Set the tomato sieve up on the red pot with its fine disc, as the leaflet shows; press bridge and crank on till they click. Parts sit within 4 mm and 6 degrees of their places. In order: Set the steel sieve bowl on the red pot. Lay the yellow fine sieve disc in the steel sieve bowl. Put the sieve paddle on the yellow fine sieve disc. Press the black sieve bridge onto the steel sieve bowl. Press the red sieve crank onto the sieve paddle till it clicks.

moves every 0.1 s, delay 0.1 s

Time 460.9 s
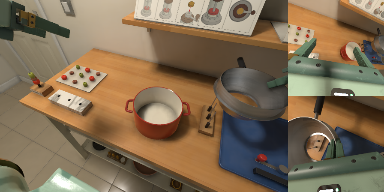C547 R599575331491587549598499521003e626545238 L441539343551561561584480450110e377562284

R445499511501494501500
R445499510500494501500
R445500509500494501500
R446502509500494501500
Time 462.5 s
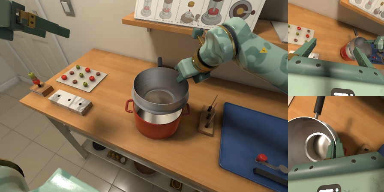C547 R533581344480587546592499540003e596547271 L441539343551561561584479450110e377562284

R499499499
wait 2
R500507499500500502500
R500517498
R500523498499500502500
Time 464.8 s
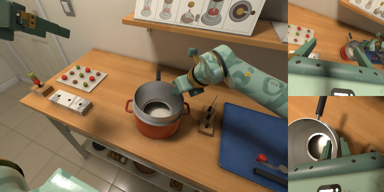C547 R533593344479587545591501540025e596557269 L441539343551561561584479450110e377563284

R518469486500501500500
R531481480500504500500
R542495476500506500500
R547501474500509500500
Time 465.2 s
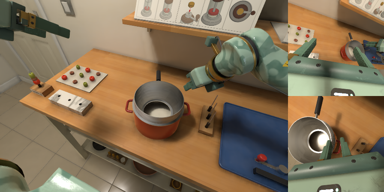C547 R544583337481586547593501537025e604550264 L441539343551561561584479450110e377563284

R547503474499511500500
R547504473499512500500
R547504472499512500520
R547503472500512500500
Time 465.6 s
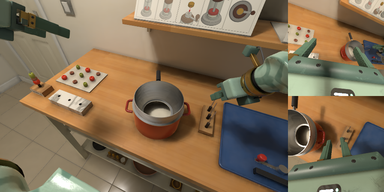C547 R564584325488586549598501521025e618551249 L441539343551561561584479450110e377563284

R547503472500513500500
R546503472499513500500
R546502472499512500500
R545503471499512500500
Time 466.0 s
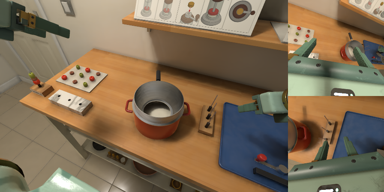C547 R584585313497586550600502502045e628551231 L441539343551561561584479450110e377563284

R545503470499512499500
R544503469497512500500
R544503469496512500500
R543503468495512500500
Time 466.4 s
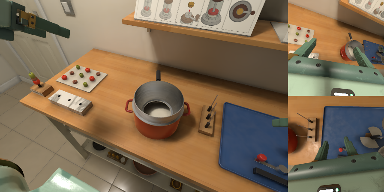C547 R604587299506588548599502484045e633548211 L441539343551561561584479450110e377563284

R542502468495512501500
R543502467495512501500
R543503467495512501500
R542504467495512501500
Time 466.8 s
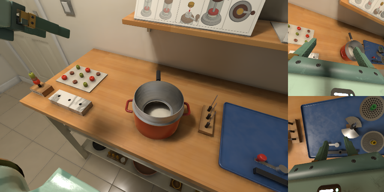C547 R621588287512591540595501468045e633544195 L441539343551561561584479450110e377563284

R541505466495512501500
R540508467496511502500
R539512467496511502500
R537520469495512502500
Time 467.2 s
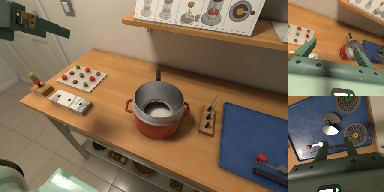C547 R641591270516594531586501450045e630540182 L441539343551561561584479450110e377563284

R533528472496512502500
R525532479497509501500
R518532484498507501500
R510529491499505501500
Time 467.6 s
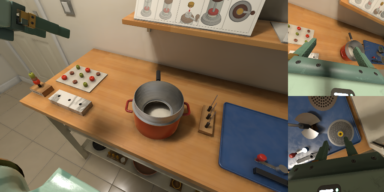C547 R654604259518596523578500437045e629538177 L441539343551561561584479450110e377563284

R505524495499503500500
R502513498
hold
R500499500500500500500
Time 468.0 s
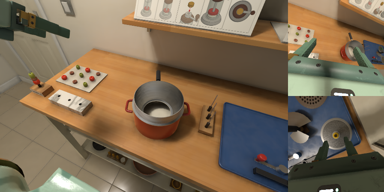C547 R656612257518596521575500434045e629540178 L441539343551561561584479450110e377563284

hold
R500501500
R501509502
R502518504500501500500
R503523505
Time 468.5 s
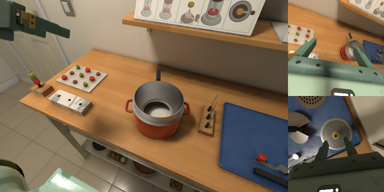C547 R657614258518596521575500434045e629541179 L441539343551561561584480450110e377563284

R504523505500500500488
R503519504
R502514503
R501507502
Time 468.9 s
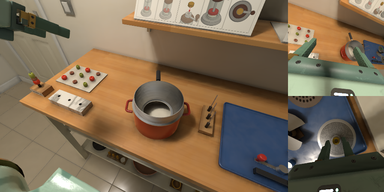C547 R658623260518596521575500434033e630545183 L441539343551561561584479450110e377563284

R501502500
hold
hold
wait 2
R500499500500500500466
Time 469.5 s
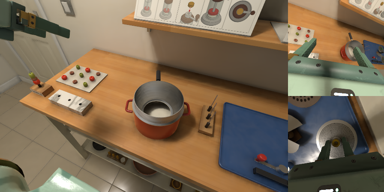C547 R659626260518596521575500434033e631546184 L441539343551561561584479450110e377563284

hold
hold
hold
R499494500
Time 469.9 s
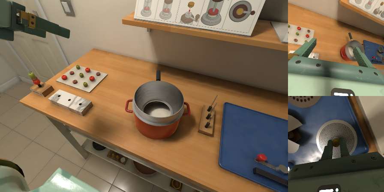C547 R659625260518596521575500434020e631546184 L441539343551561561584479450110e377563284

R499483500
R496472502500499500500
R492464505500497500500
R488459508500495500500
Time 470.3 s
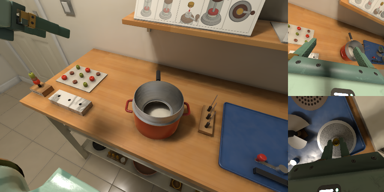C547 R657617261518596521576500434021e630544183 L441539343551561561584480450110e377563284

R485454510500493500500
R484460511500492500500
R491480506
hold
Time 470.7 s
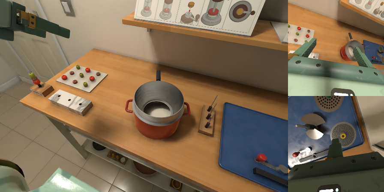C547 R652599265516596523582500442000e630541182 L441539343551561561584479450110e377563284

R500501500
R500500500500500500540
R502506495500502500540
R505517489500505500528
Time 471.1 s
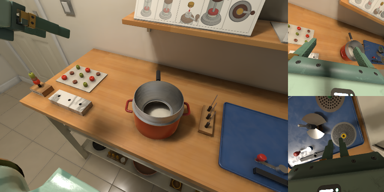C547 R652600265516596523581500442033e630541182 L441539343551561561584479450110e377563284

R508528486500506500500
R510536485500507500500
R510538491500506500500
R508536500500503500487
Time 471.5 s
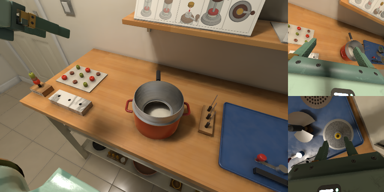C547 R655613260518596521576500435046e630541180 L441539343551561561584479450110e377563284

R506530505
R504523505
R502513502
R501504500
